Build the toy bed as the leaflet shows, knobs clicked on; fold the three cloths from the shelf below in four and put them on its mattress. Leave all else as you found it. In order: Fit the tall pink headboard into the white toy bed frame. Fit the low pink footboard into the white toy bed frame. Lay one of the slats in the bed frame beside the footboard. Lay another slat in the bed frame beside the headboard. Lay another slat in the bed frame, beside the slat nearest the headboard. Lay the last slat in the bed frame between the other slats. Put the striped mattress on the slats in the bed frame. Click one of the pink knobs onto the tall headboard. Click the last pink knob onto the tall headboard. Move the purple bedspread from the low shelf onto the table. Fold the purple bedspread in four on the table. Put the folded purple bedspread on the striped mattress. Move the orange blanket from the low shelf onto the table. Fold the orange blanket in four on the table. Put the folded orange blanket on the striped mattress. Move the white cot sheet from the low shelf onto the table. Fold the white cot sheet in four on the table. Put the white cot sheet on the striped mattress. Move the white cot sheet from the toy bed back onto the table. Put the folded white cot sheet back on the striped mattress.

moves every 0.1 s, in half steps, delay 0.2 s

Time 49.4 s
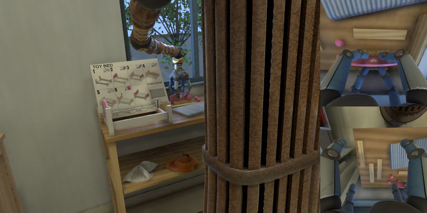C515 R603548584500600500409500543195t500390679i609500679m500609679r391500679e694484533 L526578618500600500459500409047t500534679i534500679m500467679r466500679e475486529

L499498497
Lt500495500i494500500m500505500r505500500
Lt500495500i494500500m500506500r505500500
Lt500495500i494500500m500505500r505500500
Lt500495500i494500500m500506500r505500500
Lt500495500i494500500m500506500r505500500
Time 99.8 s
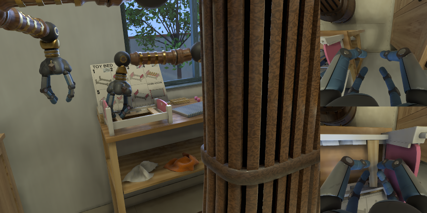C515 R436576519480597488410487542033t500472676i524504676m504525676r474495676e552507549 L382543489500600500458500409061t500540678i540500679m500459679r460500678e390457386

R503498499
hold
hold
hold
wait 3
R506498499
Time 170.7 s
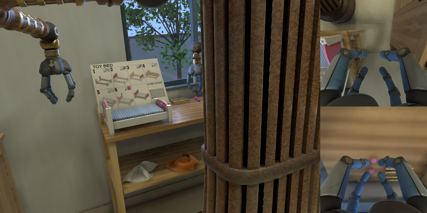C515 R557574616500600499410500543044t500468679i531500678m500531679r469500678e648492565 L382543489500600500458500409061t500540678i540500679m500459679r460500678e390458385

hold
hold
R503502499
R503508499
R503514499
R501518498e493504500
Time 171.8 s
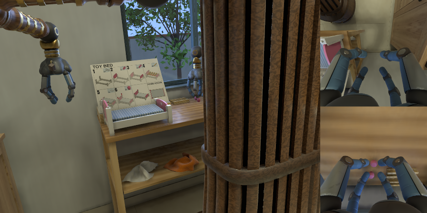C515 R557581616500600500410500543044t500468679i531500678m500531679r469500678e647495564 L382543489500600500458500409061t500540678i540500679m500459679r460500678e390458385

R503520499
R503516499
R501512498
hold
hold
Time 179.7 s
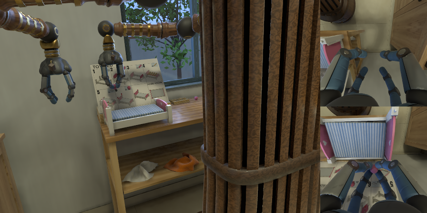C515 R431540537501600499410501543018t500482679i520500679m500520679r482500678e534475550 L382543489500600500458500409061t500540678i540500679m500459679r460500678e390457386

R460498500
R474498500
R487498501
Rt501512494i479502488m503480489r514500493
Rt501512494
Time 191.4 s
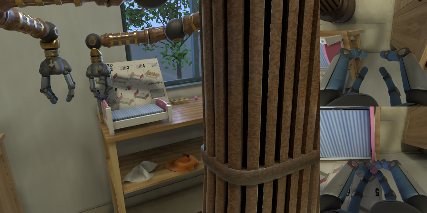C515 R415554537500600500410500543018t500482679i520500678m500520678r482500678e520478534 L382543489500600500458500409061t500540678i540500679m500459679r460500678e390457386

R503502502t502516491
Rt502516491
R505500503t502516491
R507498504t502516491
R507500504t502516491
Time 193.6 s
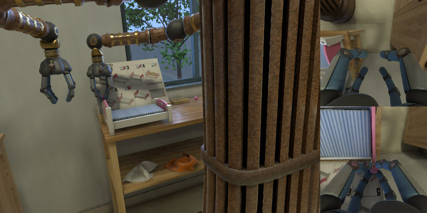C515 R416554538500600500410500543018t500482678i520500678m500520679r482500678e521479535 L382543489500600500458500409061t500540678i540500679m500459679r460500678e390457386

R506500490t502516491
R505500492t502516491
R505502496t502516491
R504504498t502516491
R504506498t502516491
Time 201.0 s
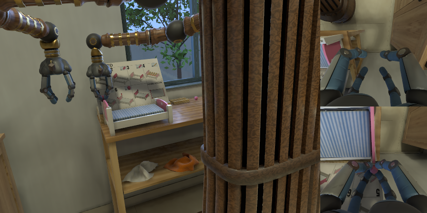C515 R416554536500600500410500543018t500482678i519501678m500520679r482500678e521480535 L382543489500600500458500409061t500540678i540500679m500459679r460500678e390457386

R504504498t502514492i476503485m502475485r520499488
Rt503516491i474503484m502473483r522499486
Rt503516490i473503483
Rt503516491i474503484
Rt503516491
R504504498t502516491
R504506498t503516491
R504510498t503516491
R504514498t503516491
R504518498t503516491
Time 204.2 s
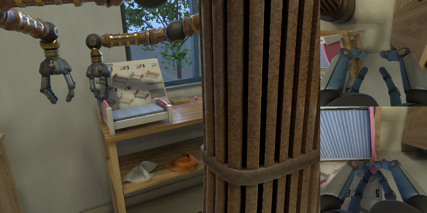C515 R415554536500600500410500543018t500482678i519499678m500520678r481500678e521480534 L382543489500600500458500409061t500540678i540500679m500459679r460500678e390457386

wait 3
R503498499t500509495i486500493m500486493r513500493
R503500499t500499500i499500500m500499500r501500500
R504500498i501500500m500501500r499500500
Rt500499499i501500499m500501499r499500499
Rt500499499i502500499m500501499r499500499
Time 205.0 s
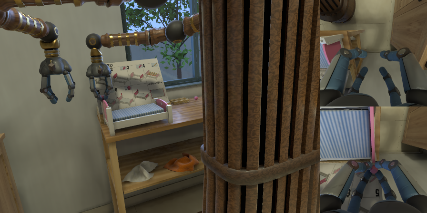C515 R415554536500600500410500543020t500481679i520499679m500521679r481500678e521480534 L382543489500600500458500409061t500540678i540500679m500459679r460500678e390457386

Rt500498499i502500499m500502499r498500499
Rt500491500i508500500m500508499r491500500
Rt500490501i509500501m501511500r489500501
Rt500492501m501507501r492500501
hold
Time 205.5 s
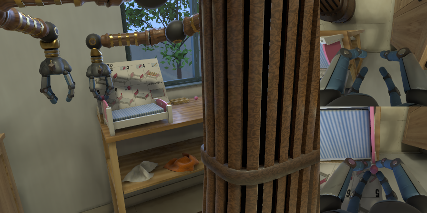C515 R415554536500600500410500543033t500474678i526499678m499527678r474500678e521480534 L382543489500600500458500409061t500540678i540500679m500459679r460500678e390457386

R503488499
R503476499
R506460499
R511450498i501501500
R532456499
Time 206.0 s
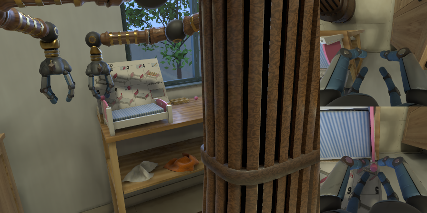C515 R415552536500600500410500543044t500468679i531499679m500532679r468500679e521479535 L382543489500600500458500409061t500540678i540500679m500459679r460500678e390457386

R557470503e541502547
R578486507e559514559
R591496506e569526559
R597504505e573530554
R596504507
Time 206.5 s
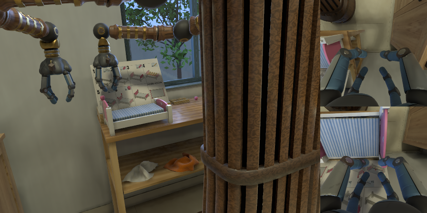C515 R429543537499600501410499543044t500468679i532500679m500532679r468500679e531479547 L382543489500600500458500409061t500540678i540500679m500459679r460500678e390457386

R595504511
R595506515
R593506522e573520535
R589506528e572514532
R589506531e574516529
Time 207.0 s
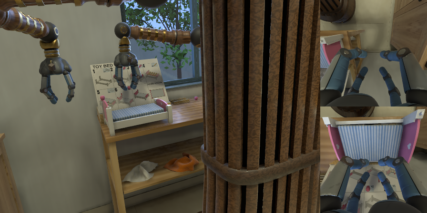C515 R451544540499600500410499543044t500468679i532500679m500532679r468500679e554488561 L382543489500600500458500409061t500540678i540500679m500459679r460500678e390457385

R591506532e576506530
R590506534e580482535
R590506534e580482530
R590506534e582500520
R589506531e582510512
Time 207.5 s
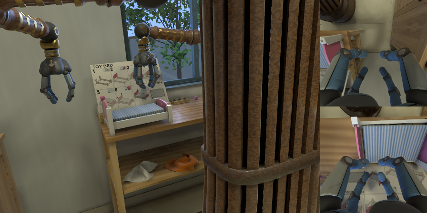C515 R478546549499600500410499543044t500468679i532500679m500532679r468500679e577489570 L382543489500600500458500409061t500540678i540500679m500459679r460500678e390458385

R589506531e584508509
R588506533
R587506534
R587506534
R581508540e578500497
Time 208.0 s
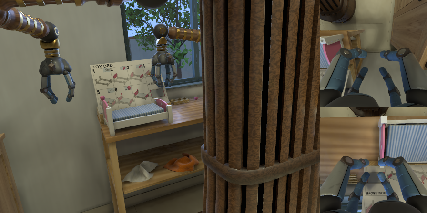C515 R502547558499600500410499543044t500468679i532500679m500532679r468500679e603491574 L382543489500600500458500409061t500540678i540500679m500459679r460500678e390457385

R573510549e571494496
R567512559
R560514567
R554516572
R550516575
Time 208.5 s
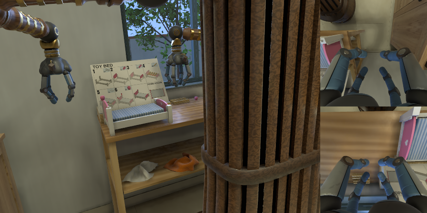C515 R522551572499600500410500543044t500468679i532500679m500532679r468500679e625492572 L382543489500600500458500409061t500540678i540500679m500459679r460500678e390457385

R550516575e537490495
R551516576e534488495
R551516576e529492495
R550518575
R551518576
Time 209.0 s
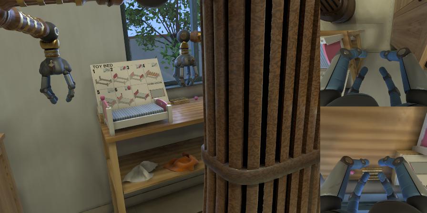C515 R536556593500600499410500543044t500468679i532500679m500532679r468500679e637491570 L382543489500600500458500409061t500540678i540500679m500459679r460500678e390457385

R551516576
R550516575
R550518575e509490501
R546522572e502496501
R541526566e492514497
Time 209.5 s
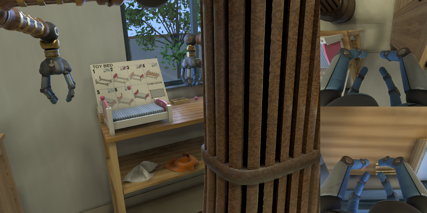C515 R548560612500600499410500543044t500468679i532500679m500532679r468500679e643490568 L382543489500600500458500409061t500540678i540500679m500459679r460500678e390458385

R525538549
R510548533
R499546516
R497534508
R498520503
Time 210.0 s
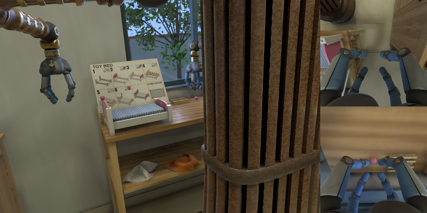C515 R556570628500600499410500543044t500468679i532500679m500532679r468500679e641493567 L382543489500600500458500409061t500540678i540500679m500459679r460500678e390458385

hold
hold
R502502497
R503508499
R503512499
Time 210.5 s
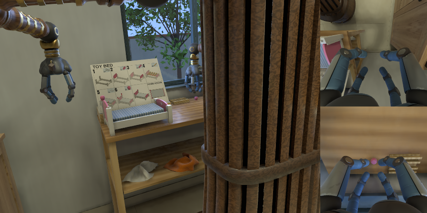C515 R556575629500600500410500543044t500468679i532500679m500532679r468500679e639495567 L382543489500600500458500409061t500540678i540500679m500459679r460500678e390458385

R501516498
R501522498
R503526499
R503528499
R502528497
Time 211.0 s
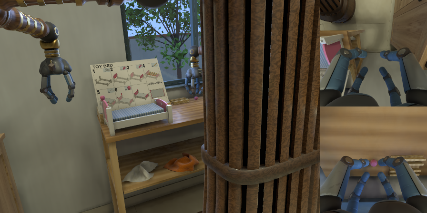C515 R555580629500600500410500543044t500468679i532500679m500532679r468500679e638497566 L382543489500600500458500409061t500540678i540500679m500459679r460500678e390458385

R502522497e493504500
R503518499
R503512499
R503510499
hold
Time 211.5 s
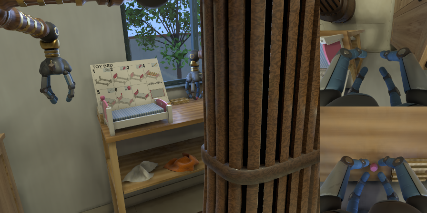C515 R555587629500600500410500543044t500468679i532500679m500532679r468500679e637500566 L382543489500600500458500409061t500540678i540500679m500459679r460500678e390458385

hold
hold
Rt500505500i494500500m500495500r504500500
hold
Rt500505500i494500500m500495500r504500500
Rt500505500i494500500m500495500r505500500
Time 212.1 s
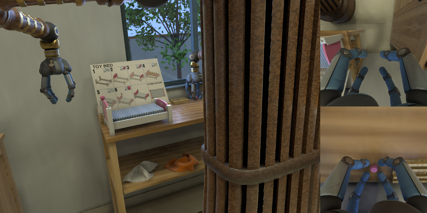C515 R556588629500600500410500543039t500471679i529500679m500530679r470500679e637500565 L382543489500600500458500409061t500540678i540500679m500459679r460500678e390458385

Rt500505500i494500500m500495500
Rt500505500i494500499m500494500r505500500
Rt500505500i494500499m500494500r505500500
Rt500505500i494500500m500494500r505500500
Rt500501500i499500500m500499499r505500500
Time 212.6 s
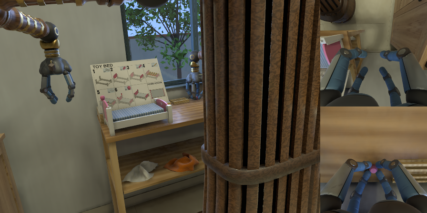C515 R556588629500600500410500543023t500479679i521500679m500522679r476500679e637500565 L382543489500600500458500409061t500540678i540500679m500459679r460500678e390458385

Rt500504497i494500496m500493496r506500497
Rt500511493i484500490m500483490r515500491
Rt500517490i477500486m500476486r522500486
Rt500513493i482500490m500480489r517500490
Rm500481490
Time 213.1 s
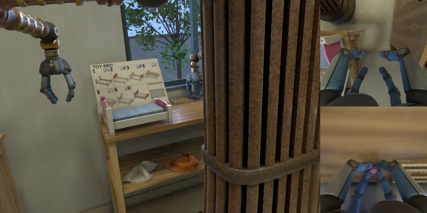C515 R556588629500600500410500543019t500481678i518500678m500520679r480500678e637500565 L382543489500600500458500409061t500540678i540500679m500459679r460500678e390458385

hold
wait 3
R501496498
R501492498
R503486499
R503482499
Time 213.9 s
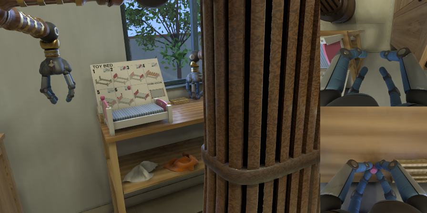C515 R555587629500600500410500543018t500482678i518500678m500520679r480500678e637500565 L382543489500600500458500409061t500540678i540500679m500459679r460500678e390458385

R503482499
R504482498
R503486499
R501490498
R501494498
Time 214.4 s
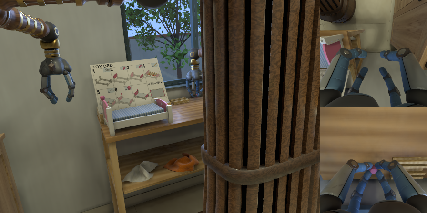C515 R556583629500600500410500543018t500482678i518500678m500520679r480500678e638499566 L382543489500600500458500409061t500540678i540500679m500459679r460500678e390458385

hold
hold
hold
R502488497
R502472494
R504458490
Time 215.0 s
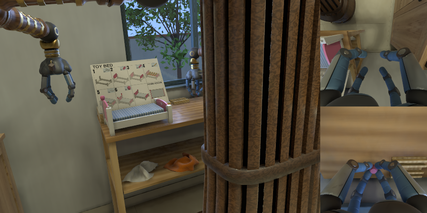C515 R556582629500600500410500543018t500482678i518500678m500520679r480500678e638498566 L382543489500600500458500409061t500540678i540500679m500459679r460500678e390458385

R501448484e509476508
R492446471i481500489m500480488r518500489
R485448457t500514493i480500488m500478488r520500489
R474460441t500515492i477500486m500476486r522500487
R466470431t500517490i475500484m500474484r524500485
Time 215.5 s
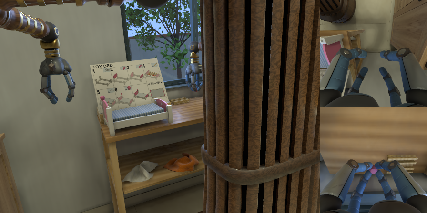C515 R555571626500600500410500543018t500482678i518500678m500519679r480500678e642494567 L382543489500600500458500409061t500540678i540500679m500459679r460500678e390458385

R460476425e491500504
R460478425
R460478425
R463476424
R463476424
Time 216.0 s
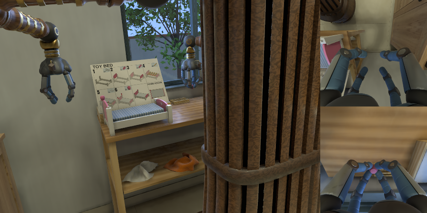C515 R545562607500600501410500543018t500482678i518500678m500519679r480500678e642494567 L382543489500600500458500409061t500540678i540500679m500459679r460500678e390458385

R463476424e474500507
R462476426e470498509
R462476426e466500509
R462478426
R462476426e462496511
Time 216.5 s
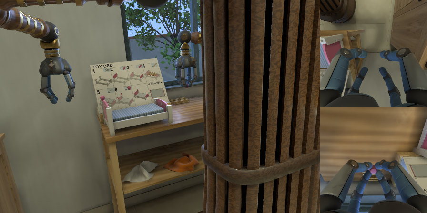C515 R535556588500600500410500543018t500482678i518500678m500519679r480500678e637495568 L382543489500600500458500409061t500540678i540500679m500459679r460500678e390458385

R462476426e460468522
R459476426e454464523
R455480429e445484515
R452484431
R447484438
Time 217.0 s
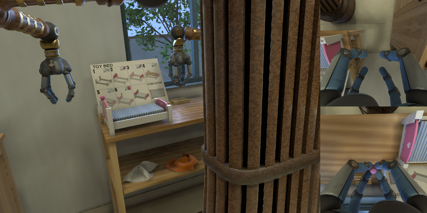C515 R524550568500600501410500543018t500482678i518500678m500519679r480500678e626490572 L382543489500600500458500409061t500540678i540500679m500459679r460500678e390458385

R441488441
R438490441e420474510
R437492443e418454514
R436490445e416466505
R436490445
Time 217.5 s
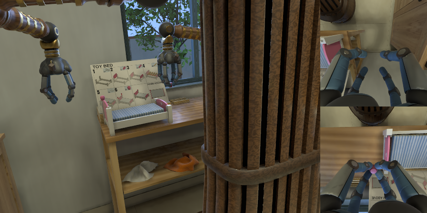C515 R506546549500600500410500543018t500482678i518500678m500519679r480500678e606488575 L382543489500600500458500409061t500540678i540500679m500459679r460500678e390457386

R436490445
R436490445
R436490445e416494482
R436492445e417494478
R434490444e419494474
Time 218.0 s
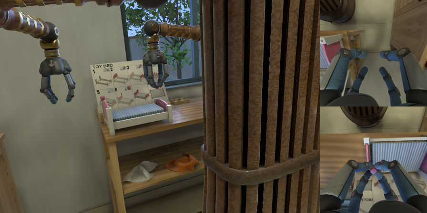C515 R488544534500600500410501543018t500482678i518500678m500519679r480500678e583484573 L382543489500600500458500409061t500540678i540500679m500459679r460500678e390457386

R434490444e418492472
R436492445e421492468
R436492445e423492465
R436490445
R436492445
